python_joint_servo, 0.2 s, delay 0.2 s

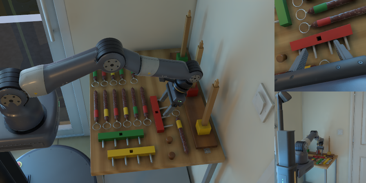R joints -4 79 29 1 97 3, 628 43 57, -42 -1 -91, -2 100 0, 70. Torso joints 536. Base. Camera 412 -746 1078, 8 65 -75, 99 -11 1
arm.servo_j([-0.068, 1.377, 0.502, 0.017, 1.697, 0.044])
arm.gripper.move(0.070)
torso.move(0.536)
base.move(0.000, 0.000, 0.000)

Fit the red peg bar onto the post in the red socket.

arm.servo_j([-0.069, 1.444, 0.472, 0.014, 1.668, 0.036])
